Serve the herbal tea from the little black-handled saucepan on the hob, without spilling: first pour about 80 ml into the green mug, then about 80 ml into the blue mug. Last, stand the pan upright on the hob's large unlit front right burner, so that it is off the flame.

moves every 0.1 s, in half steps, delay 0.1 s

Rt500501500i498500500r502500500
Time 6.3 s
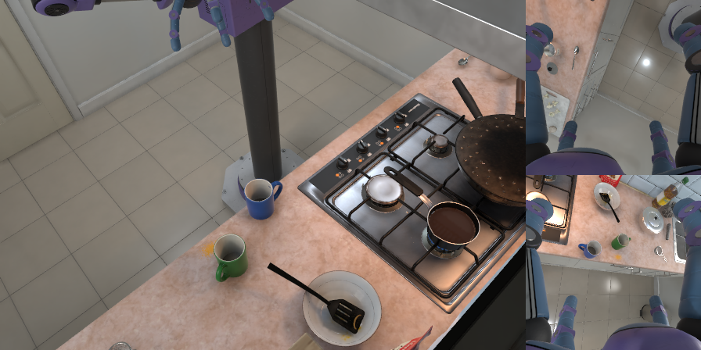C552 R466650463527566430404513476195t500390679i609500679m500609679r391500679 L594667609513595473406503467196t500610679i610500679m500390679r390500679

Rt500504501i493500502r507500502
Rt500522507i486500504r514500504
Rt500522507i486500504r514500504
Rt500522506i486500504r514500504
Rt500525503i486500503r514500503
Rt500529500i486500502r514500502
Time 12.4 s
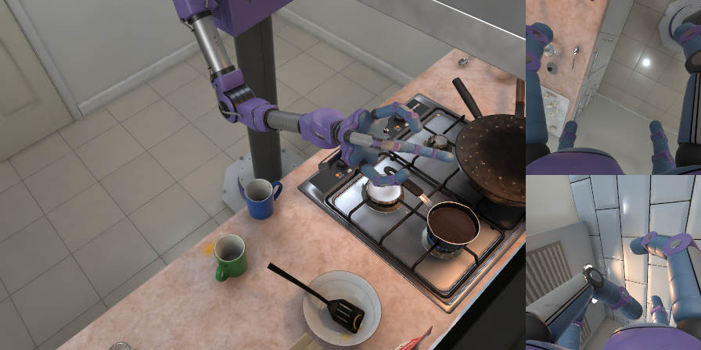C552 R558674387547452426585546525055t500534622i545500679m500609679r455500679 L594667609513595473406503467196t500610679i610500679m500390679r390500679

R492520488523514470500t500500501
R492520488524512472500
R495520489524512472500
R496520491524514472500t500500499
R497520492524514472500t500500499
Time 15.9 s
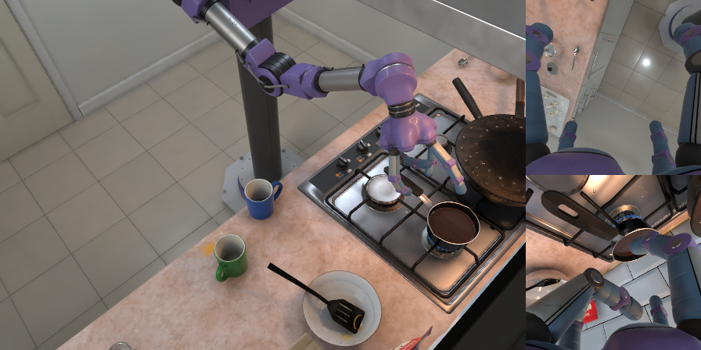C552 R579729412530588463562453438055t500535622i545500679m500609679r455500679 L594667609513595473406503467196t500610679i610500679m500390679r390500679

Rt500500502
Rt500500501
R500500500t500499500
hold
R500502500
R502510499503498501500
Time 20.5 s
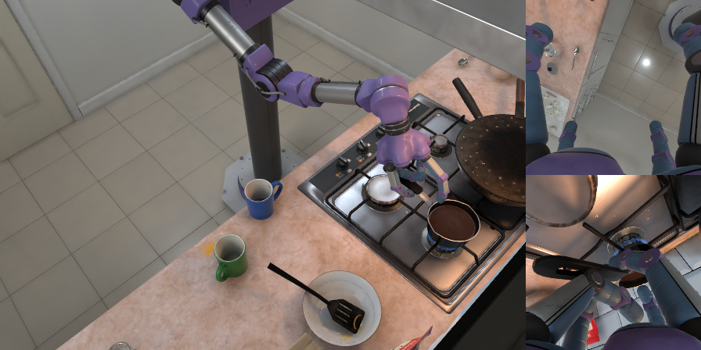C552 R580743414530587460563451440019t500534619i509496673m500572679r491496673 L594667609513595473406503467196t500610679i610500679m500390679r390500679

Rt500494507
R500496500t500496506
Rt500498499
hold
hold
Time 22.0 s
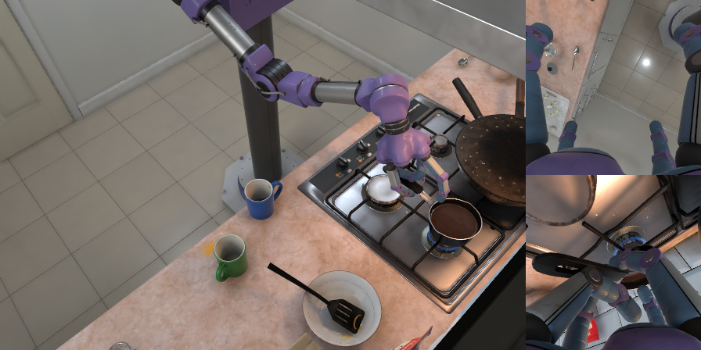C552 R580743413531586460563450440022t500531617i509496673m500572679r491496673 L594667609513595473406503467196t500610679i610500679m500390679r390500679

hold
hold
hold
hold
hold
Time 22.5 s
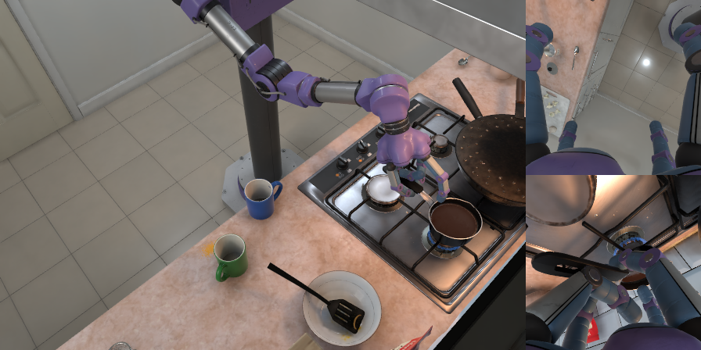C552 R580743413531586460563450440021t500531616i509496673m500572679r491496673 L594667609513595473406503467196t500610679i610500679m500390679r390500679

hold
hold
hold
hold
hold
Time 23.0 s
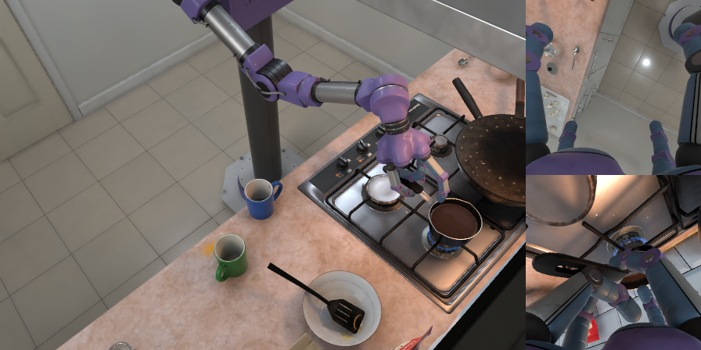C552 R580743413531586460563450440022t500531617i509496673m500572679r491496673 L594667609513595473406503467196t500610679i610500679m500390679r390500679

hold
hold
hold
hold
hold
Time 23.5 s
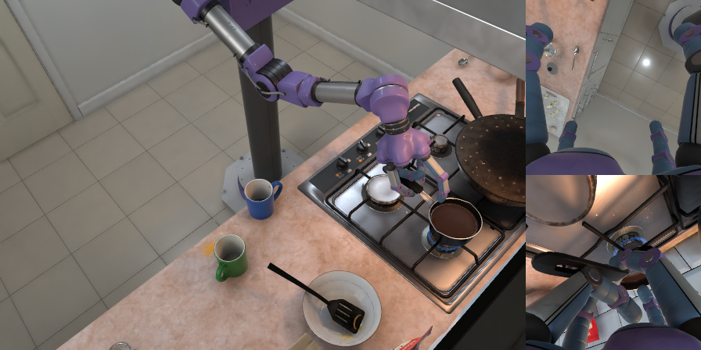C552 R580743413531586460563450440021t500531616i509496673m500572679r491496673 L594667609513595473406503467196t500610679i610500679m500390679r390500679

hold
hold
hold
hold
hold
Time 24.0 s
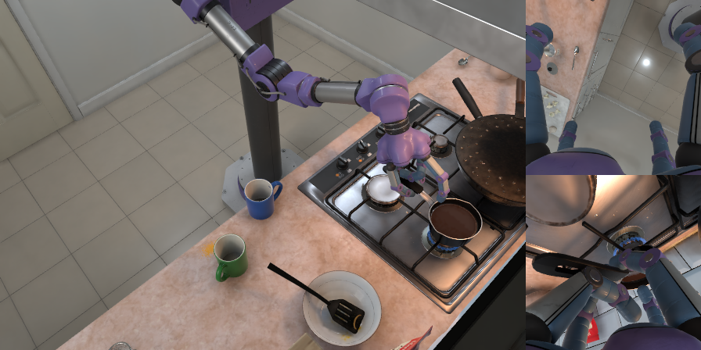C552 R580743413531586460563450440022t500531617i509496673m500572679r491496673 L594667609513595473406503467196t500610679i610500679m500390679r390500679

hold
hold
hold
hold
hold
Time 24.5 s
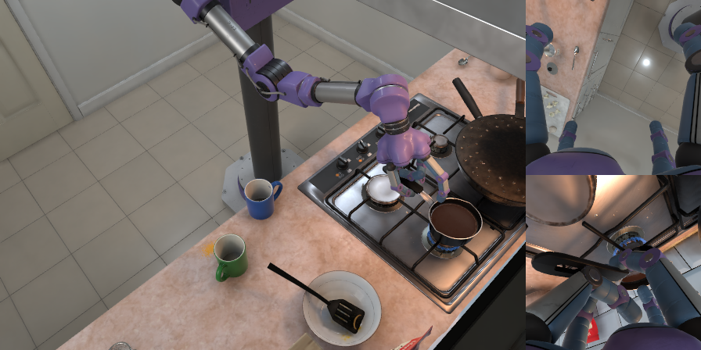C552 R580743413531586460563450440021t500531616i509496673m500572679r491496673 L594667609513595473406503467196t500610679i610500679m500390679r390500679

Rt500504507m500490500
Rt500506504m500494502
Rt500506502
Rt500502498m500495503
Rt500496502
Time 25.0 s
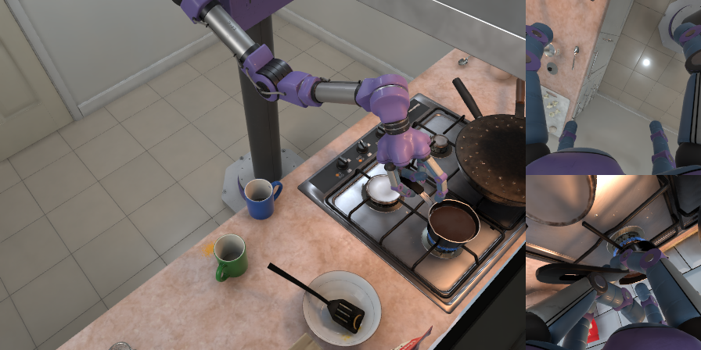C552 R580743413531586460563450440008t500539618i509497673m500566681r491497673 L594667609513595473406503467196t500610679i610500679m500390679r390500679

Rt500493506m500495502
Rt500494507m500494502
Rt500493506m500494502
hold
hold
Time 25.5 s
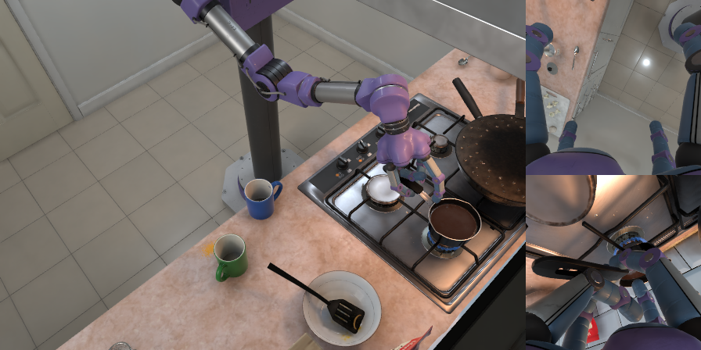C552 R580743413531586460563450440005t500533619i509496673m500558684r491496673 L594667609513595473406503467196t500610679i610500679m500390679r390500679

hold
hold
hold
hold
hold
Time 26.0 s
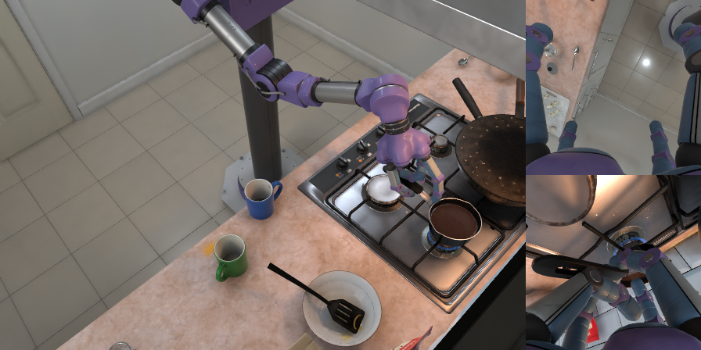C552 R580743413531586460563450440005t500532620i509496673m500556684r491496673 L594667609513595473406503467196t500610679i610500679m500390679r390500679

hold
hold
hold
hold
hold
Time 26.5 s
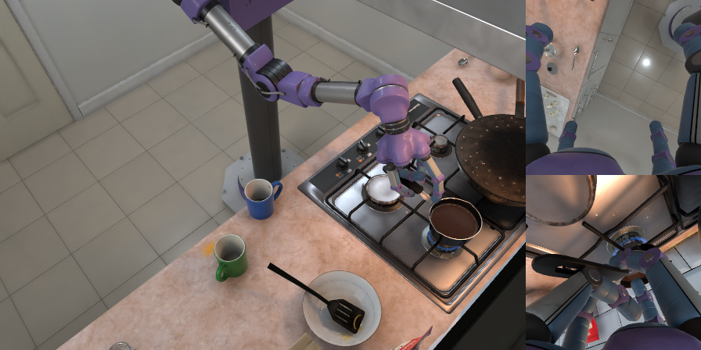C552 R580743413531586460563450440005t500532620i509496673m500556684r491496673 L594667609513595473406503467196t500610679i610500679m500390679r390500679

hold
hold
hold
hold
hold
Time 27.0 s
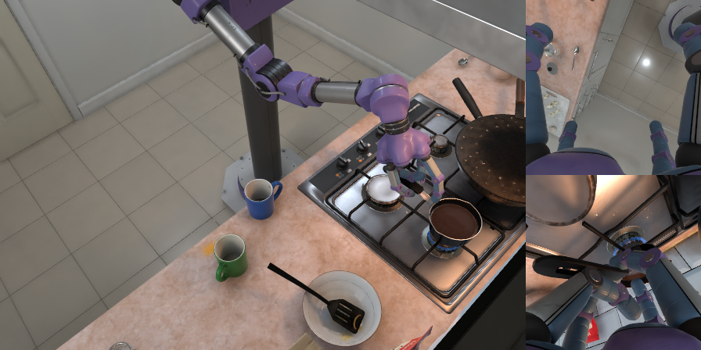C552 R580743413531586460563450440005t500531620i509496673m500556684r491496673 L594667609513595473406503467196t500610679i610500679m500390679r390500679

hold
hold
hold
hold
hold
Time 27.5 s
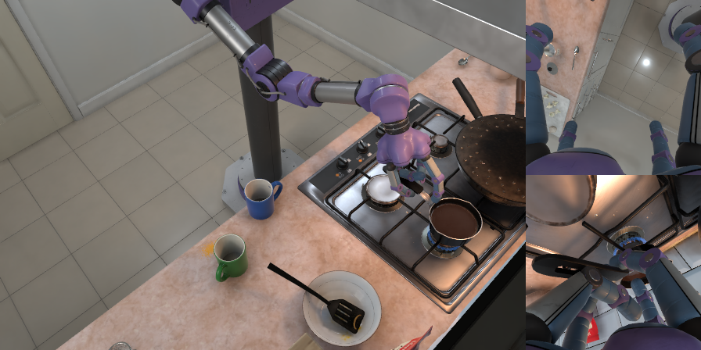C552 R580743413531586460563450440005t500532620i509496673m500556684r491496673 L594667609513595473406503467196t500610679i610500679m500390679r390500679

hold
hold
hold
hold
hold
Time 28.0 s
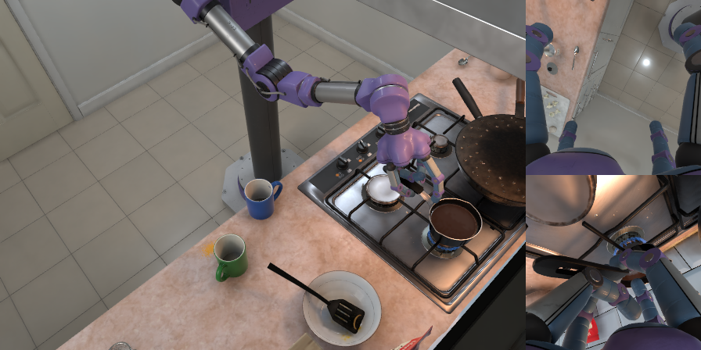C552 R580743413531586460563450440005t500531620i509496673m500556684r491496673 L594667609513595473406503467196t500610679i610500679m500390679r390500679

hold
hold
hold
hold
hold
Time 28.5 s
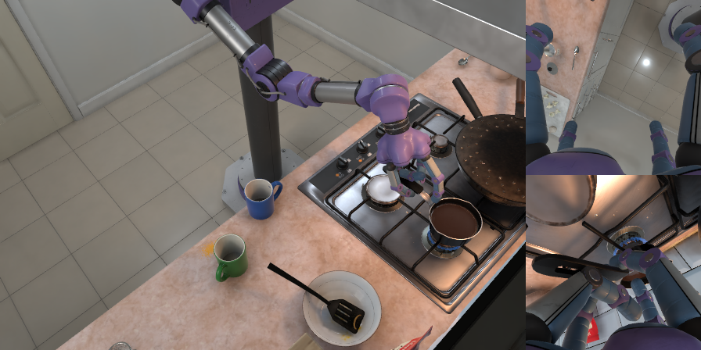C552 R580743413531586460563450440005t500532620i509496673m500556684r491496673 L594667609513595473406503467196t500610679i610500679m500390679r390500679

hold
hold
hold
hold
hold
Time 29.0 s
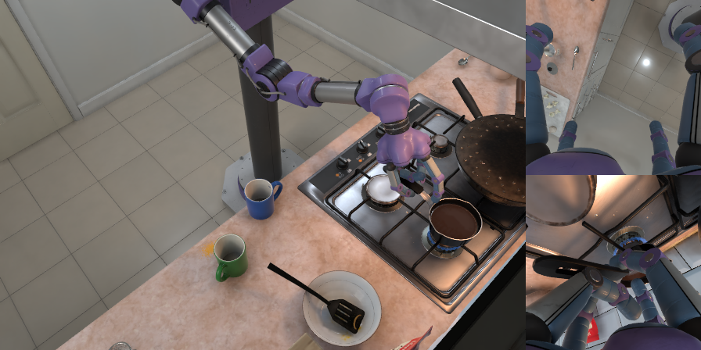C552 R580743413531586460563450440005t500532620i509496673m500556684r491496673 L594667609513595473406503467196t500610679i610500679m500390679r390500679

hold
hold
hold
hold
hold
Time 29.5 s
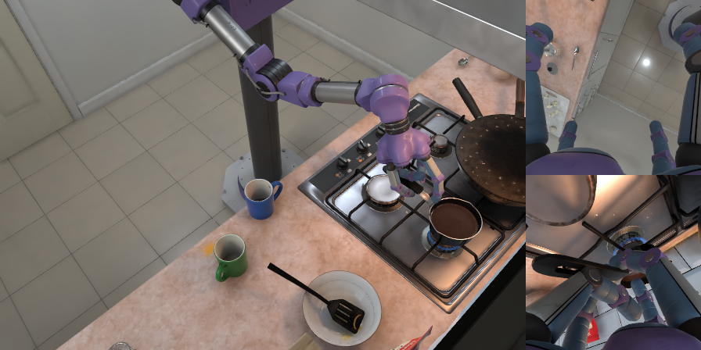C552 R580743413531586460563450440005t500532620i509496673m500556684r491496673 L594667609513595473406503467196t500610679i610500679m500390679r390500679

hold
hold
hold
hold
hold
